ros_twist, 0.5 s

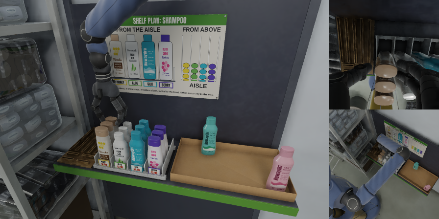R 735 6 186, 0 -1 -100, -1 -100 1, 58, tips 0 -40 176, 15 40 178, -15 40 178. Base. Camera 59 -416 605, 87 23 -45, 24 -97 -2

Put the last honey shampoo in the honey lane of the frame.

twist: {linear: {x: 0.001, y: 0.000, z: 0.026}, angular: {x: 0.00, y: 0.00, z: 0.00}}
gripper: {position: 0.059}
thumb: {thumb_x: 0.000, thumb_y: 0.001, thumb_z: 0.002}
index: {index_x: 0.000, index_y: 0.000, index_z: 0.000}
middle: {middle_x: 0.000, middle_y: 0.000, middle_z: 0.000}
cmd_vel: {linear: {x: 0.000, y: 0.000}, angular: {z: 0.000}}
